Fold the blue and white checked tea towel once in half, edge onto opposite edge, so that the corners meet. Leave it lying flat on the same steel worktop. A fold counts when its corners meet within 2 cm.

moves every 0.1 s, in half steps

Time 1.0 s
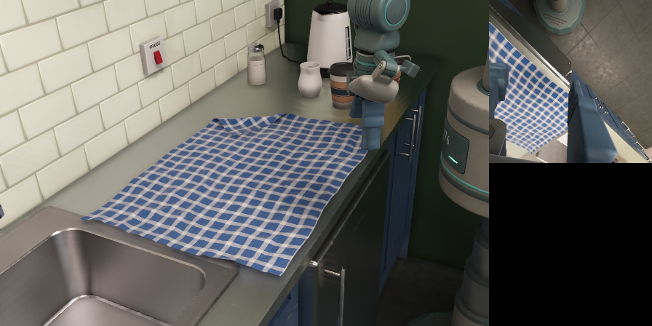C529 R554618477501600500502500400090e609485514

R503498501
R494500515
R480504536499502503497
R465508560497504505500
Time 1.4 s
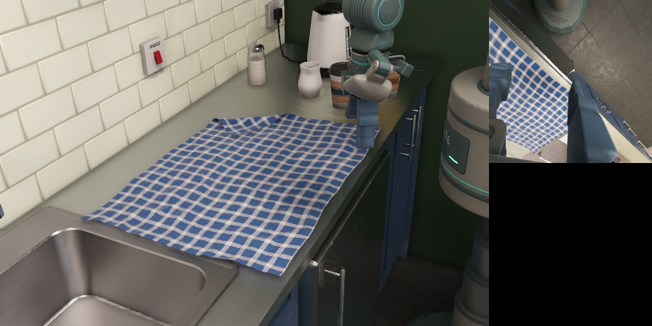C529 R551619482500600500501500400087e608485515

R454512578496504506500
R447514589496504508500
R443514595496504508496
R443514595498504507500
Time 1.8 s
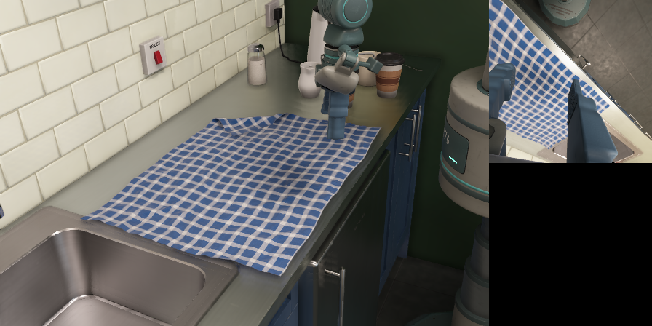C529 R539622500495600496499496400083e603486522

R441516595499506509500
R441516595499506509500
R440516598497504509496
R440516598496504508500
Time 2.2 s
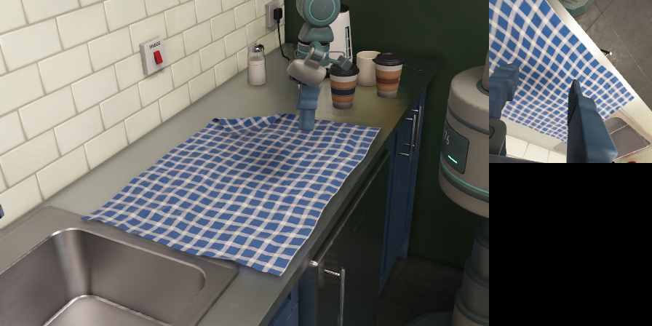C529 R527626519490599494496493400079e595489531

R440516598498506507500
R441516597499506509500
R441516595499504509496
R441516595499504509500
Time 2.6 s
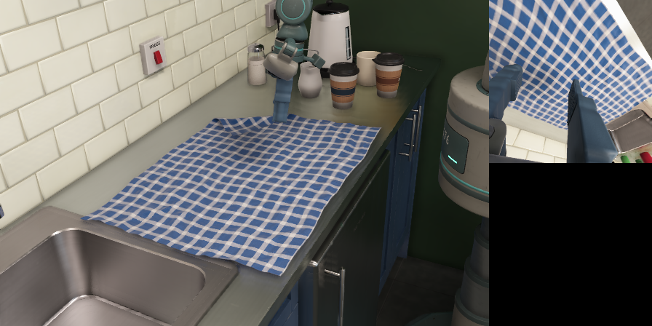C529 R514630539485599492492491401075e588494541

R441516595498506507500
R441516595496506508500
R441516595497506509496
R443516595499506509500
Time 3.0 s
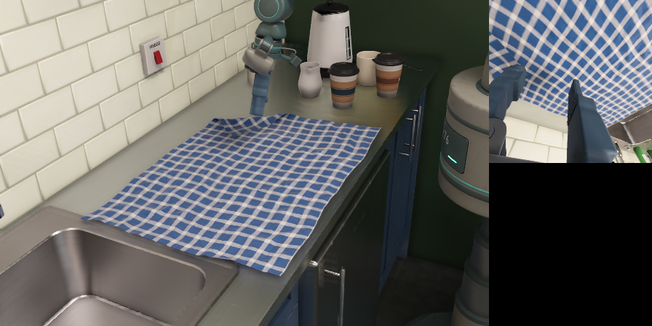C529 R501634559480597490489487401071e580501552

R442514593499504509500
R440514593498504507500
R440514593496506508496
R445522588496506508500
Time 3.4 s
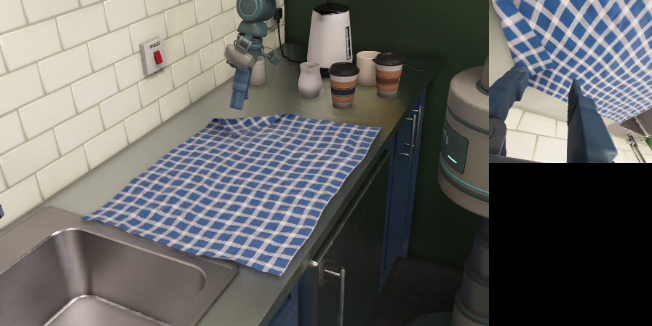C529 R488638579475596488486484402067e574511564

R449532582499504509500
R462544559500504506500
R482556527
R497546503
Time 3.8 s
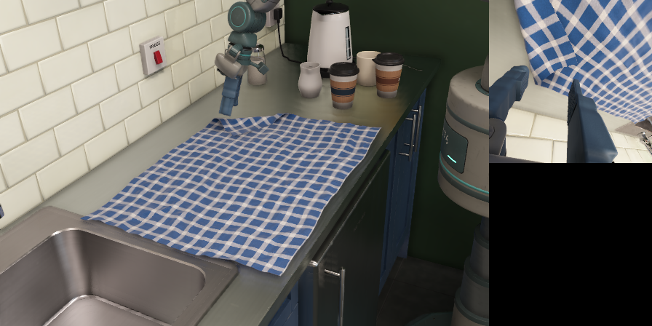C529 R481649590472595487485482403067e568523572

R501522497
R503502497501500502500
hold
hold
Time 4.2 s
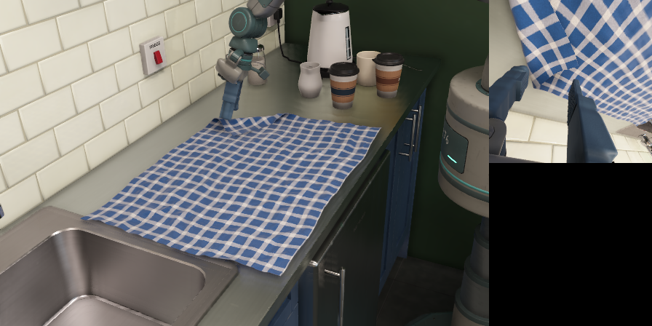C529 R481650590472595487485483403067e567525572

R501496497
hold
hold
R503494497
R504492494
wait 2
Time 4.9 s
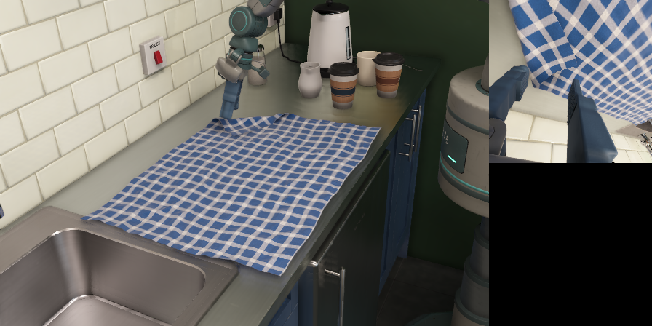C529 R481649589471595487485483403067e567524572

R502498499
hold
R506508492
R510520484500504500500
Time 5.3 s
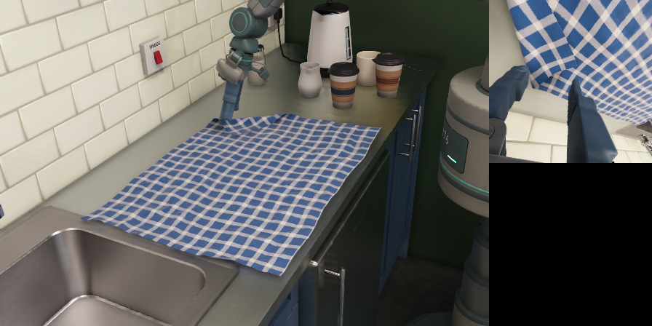C529 R482651589472595487485483403067e567525572

R512526479
R510522480500504500500
R508512487
hold
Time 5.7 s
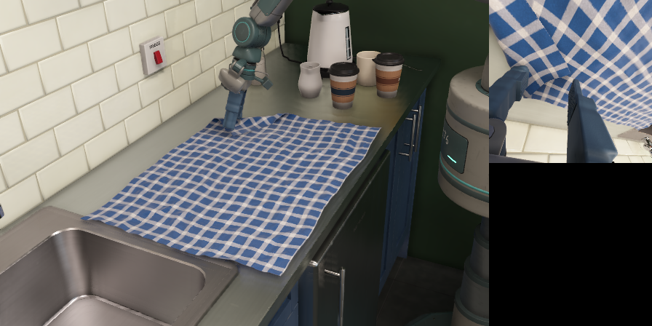C529 R483655585471595488482483403067e566526570

hold
hold
R502498499
R502502499
R502506499
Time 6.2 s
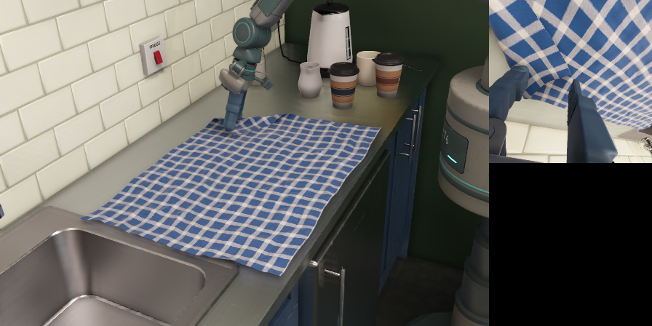C529 R483656586471595488482483403067e566526571

R501508497
R501510497
R503510497
R504510499
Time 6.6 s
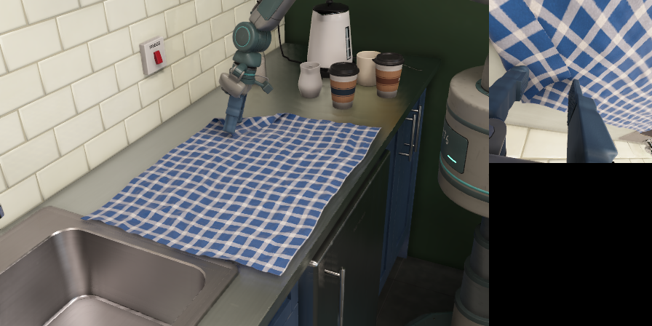C529 R483658586471595488482483403067e565528571

R504508499
R501508497
R501508497
R501508497
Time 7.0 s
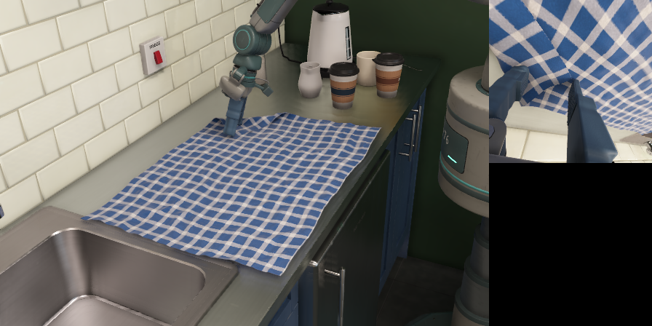C529 R483660586471595489482483403067e564529571

R501496497
hold
hold
R504498499
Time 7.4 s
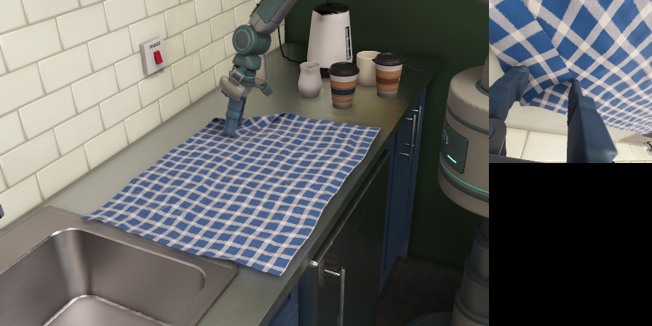C529 R483660586472595488482483403067e564529571

hold
hold
R503504497504502501500
R502508499510502499489
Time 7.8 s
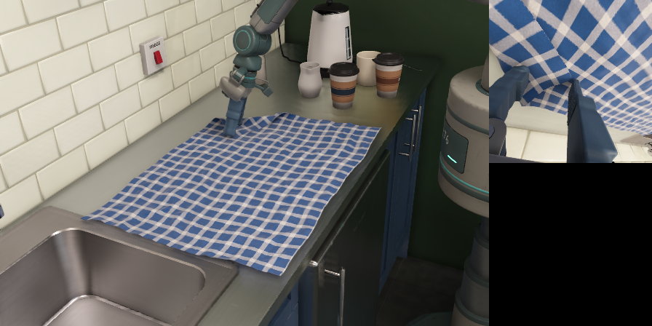C529 R483660586471595491482485403067e564529571

R504508507510502499500
R506504517506502500478
R508502525
R510504524498500501492
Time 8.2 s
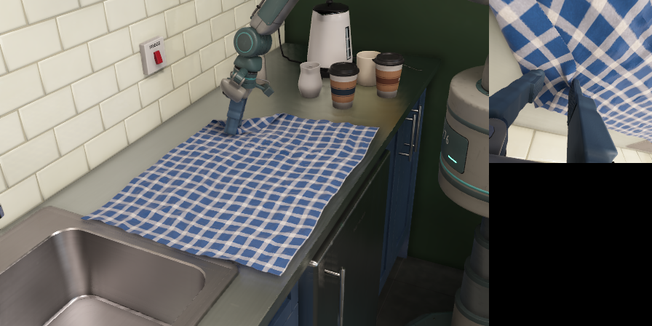C529 R484661590472596496481490402040e564529570

R510502524492498501500
R509498520488498502493
R508500518486496502500
R508498516487496504493
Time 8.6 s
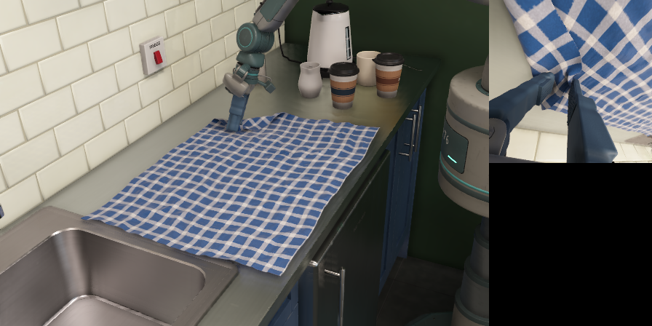C529 R485661594471595488483482403024e565530576

R509500514484496503500
R504498513482496504494
R504500511481494506500
R504498511479494507496
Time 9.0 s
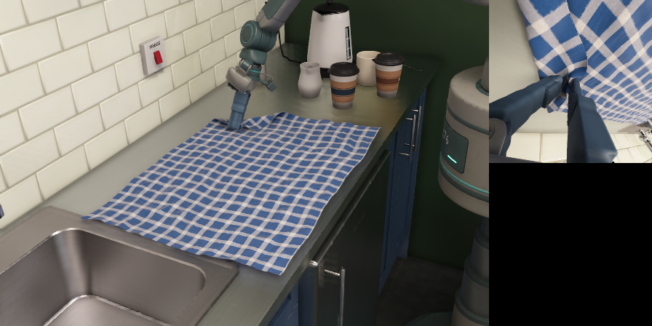C529 R486661597468591475487469406012e566534582

R505498509478494505500
R504500507480494504500
R503500501487496504500
hold
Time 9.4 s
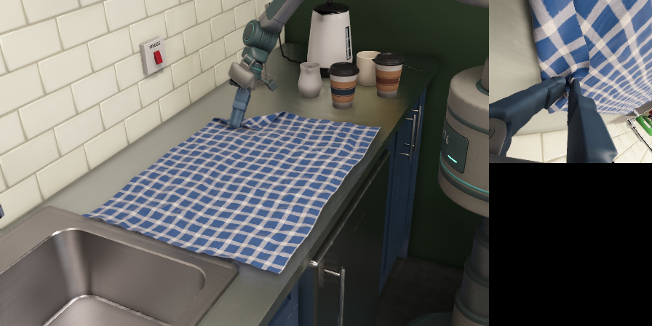C529 R486661599467587463491458410011e567538588

R503502497
hold
R503502497500500500489
hold
hold
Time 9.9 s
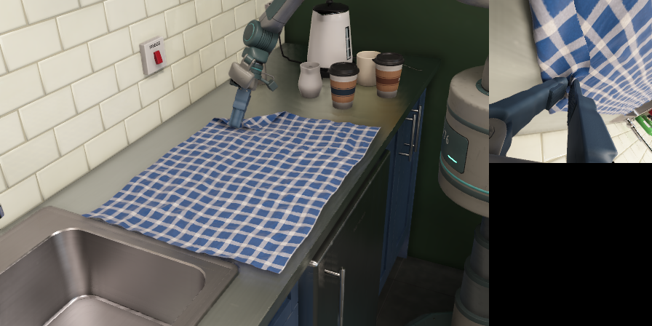C529 R486661599467587463491458410001e567539588

hold
hold
hold
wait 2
R504478505508496499500
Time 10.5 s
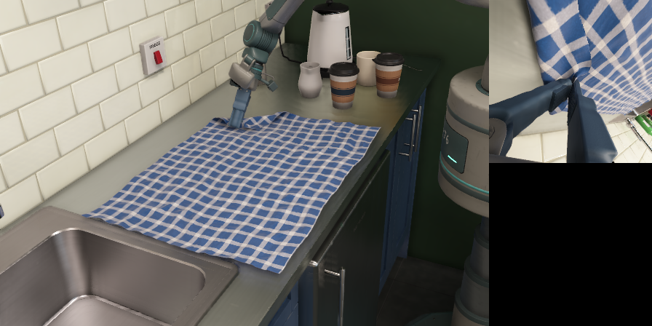C529 R486661599467587463491458410001e567539588

R503460516516494499500
R504452530525490500500
R507462540532488502500
R509474546537488503500
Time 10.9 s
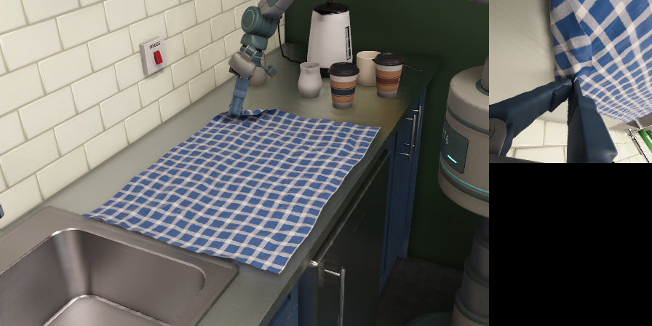C529 R487653606468592478498476403001e570531586

R509484546537490503500
R507498546535490505500
R508512544533490506500
R509526539529490505500
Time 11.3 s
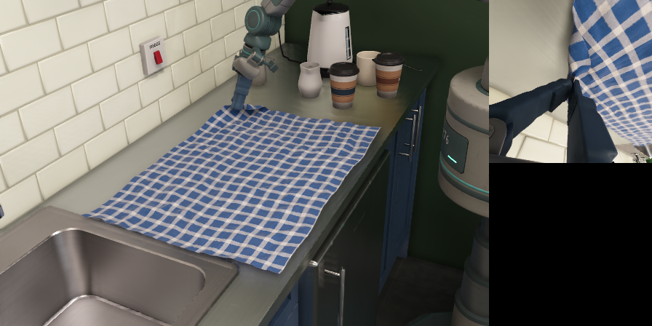C529 R488655616466594498506500400001e571527584

R506530530523492505500
R506520517513496502500
hold
hold
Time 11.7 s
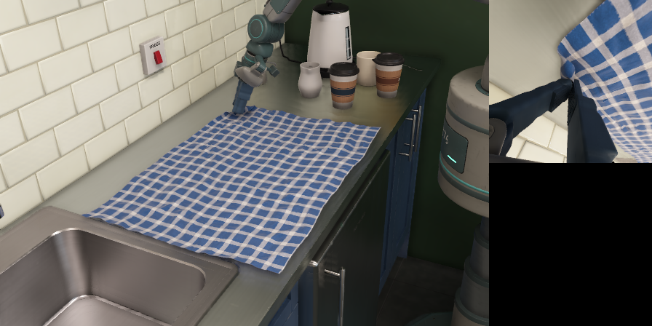C529 R488658619465594505509508401001e570529584

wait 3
R502498499
hold
R504498499
R504498499
hold
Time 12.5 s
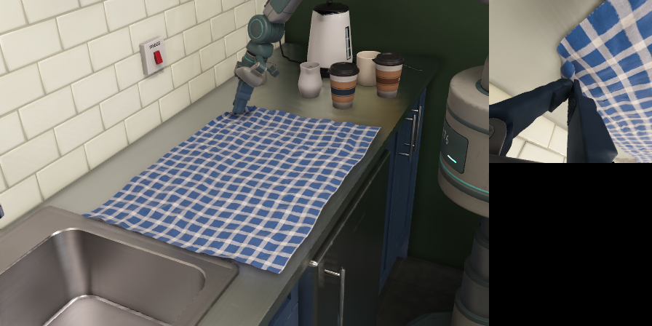C529 R489659619465594505509508401001e570529584

hold
hold
R500496500
R498496501500500500519
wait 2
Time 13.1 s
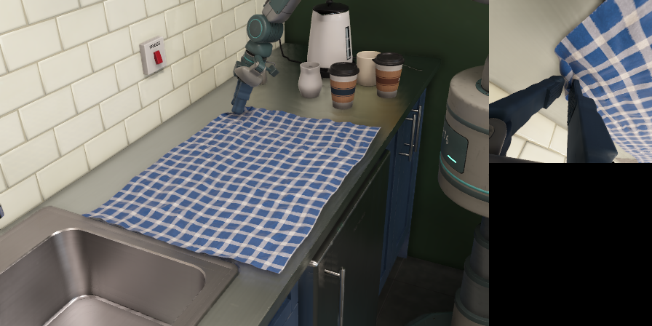C529 R488658620465594504509508401020e570530584

hold
R501498497501500502515
hold
hold
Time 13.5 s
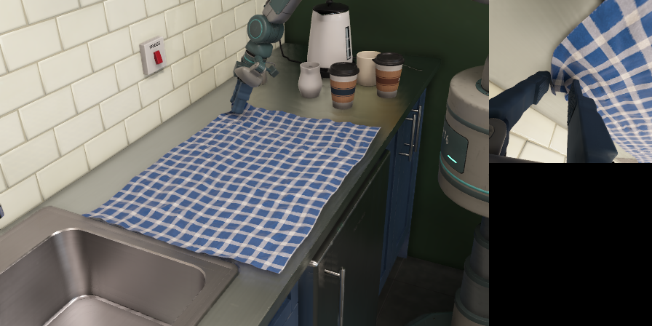C529 R488659620464593505509508401035e570530584

hold
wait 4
R499494517503502501500
R495494535503502503497
R492494547504502505497
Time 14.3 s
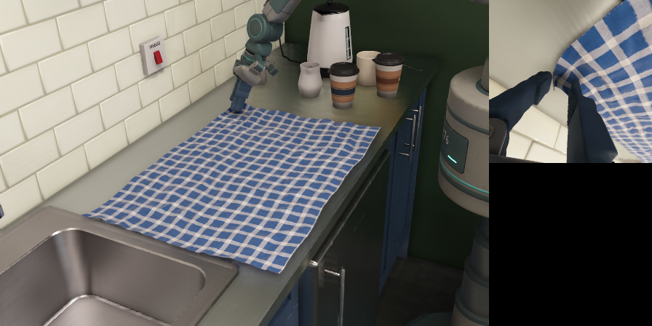C529 R487658625463593506508510401032e570531586

R492496545
R492496545503500503500
R492498545503500503500
R490500541
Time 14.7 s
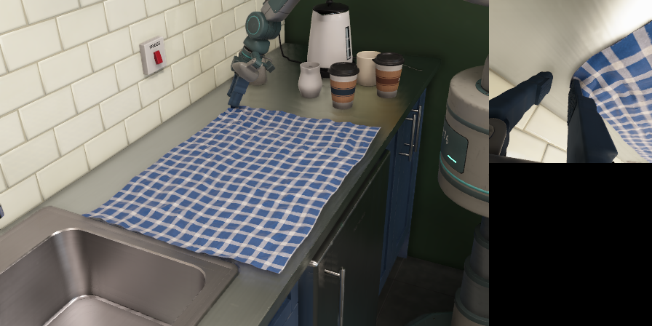C529 R485658634461592508507511401032e570535590

R491500537
R497500522
R500496506
hold
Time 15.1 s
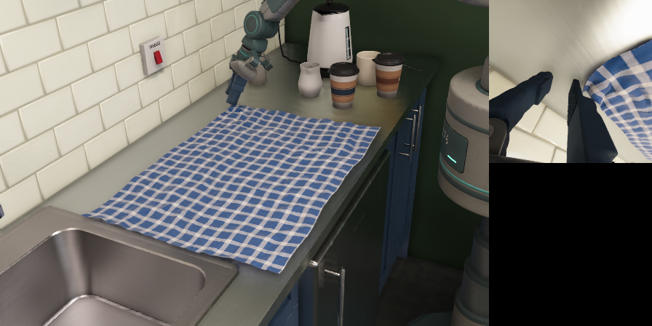C529 R483659638461592508507511401032e570538593

hold
R503474497
R503450495500500500503
R504422486
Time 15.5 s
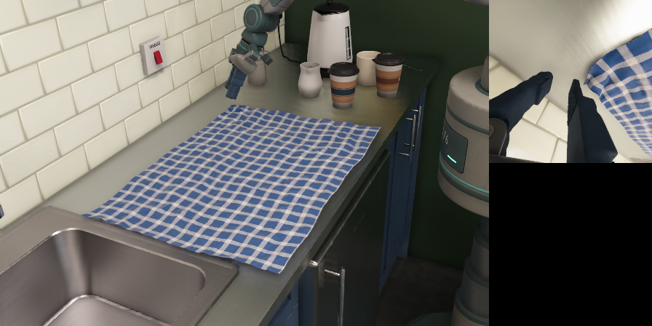C529 R483654638461592508507512401032e571535592

R508416472497500499505
R508424442496498495500
R512446414492496490500
R512460397492496488500
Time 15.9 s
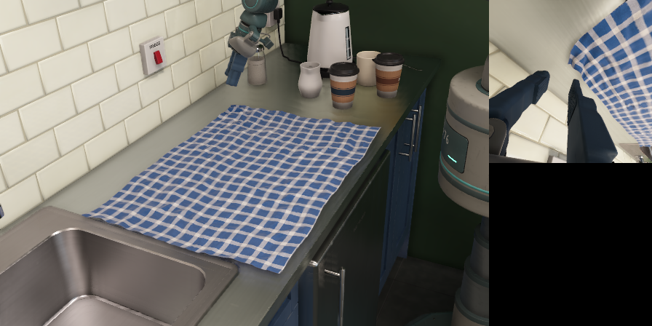C529 R485639625465594504509508401037e574523585

R512464395492498488503
R514468401492498490500
R513470412492496490500
R510474429493496492500
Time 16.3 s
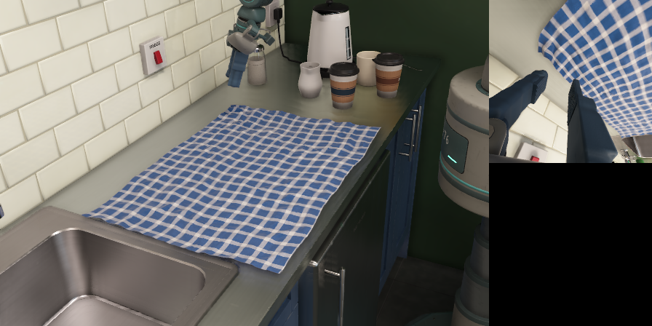C529 R487633606472596499511502401040e576514575

R508480447494498494500
R506490468
hold
hold
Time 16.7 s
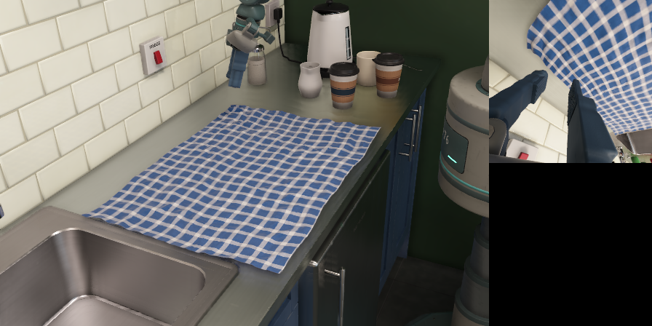C529 R488631600474596497511500401040e576512572

hold
R496506520503506501500
R491514543506514500495
R484524566508522499500
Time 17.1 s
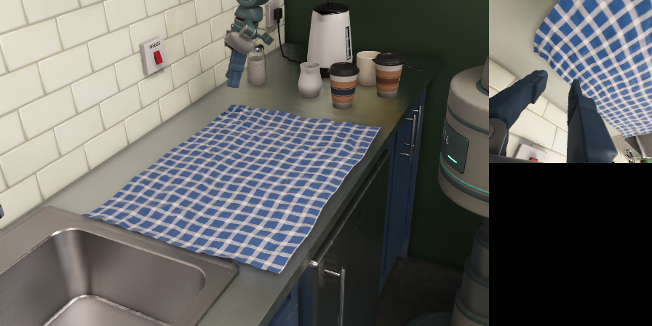C529 R486634607474597501505503400040e575514574

R480530580511526501492
R479534589513528500500
R480538593513530500500
R487544582511526501500
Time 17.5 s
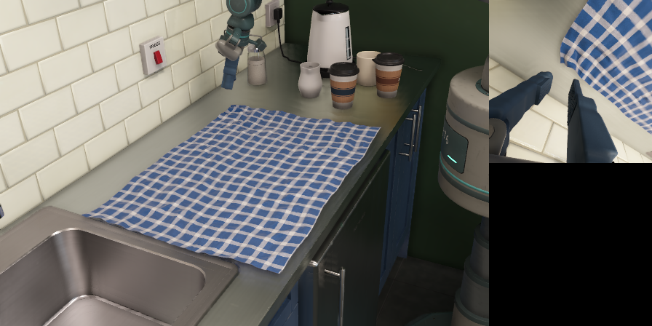C529 R482642625476596513485510402032e570526580

R494552565509518501500
R501548542507510502500
R505540522
R506522506
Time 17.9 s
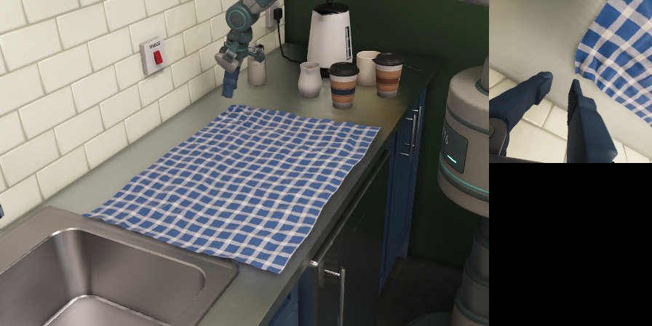C529 R481652633477596518479513403032e567535584

hold
hold
hold
R502512493496494493500
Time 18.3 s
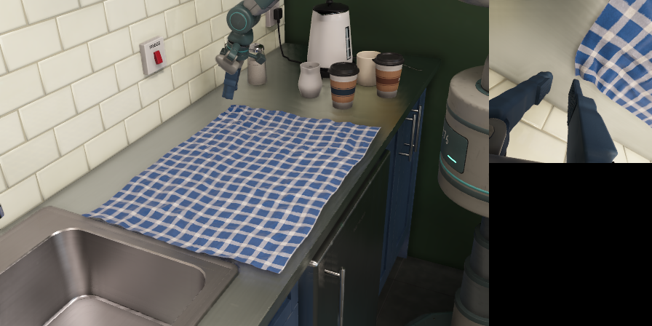C529 R482652633477596518479513403032e567536585

R503528491489490487500
R505536490489488485500
R506530492489490487500
R506516492493494492500
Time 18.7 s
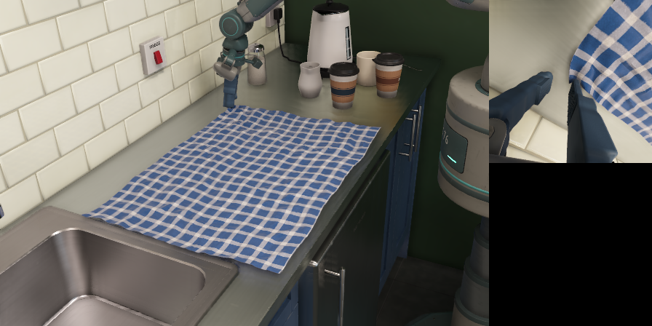C529 R482660632486599509488507401032e564546587

hold
hold
hold
hold
R503500501
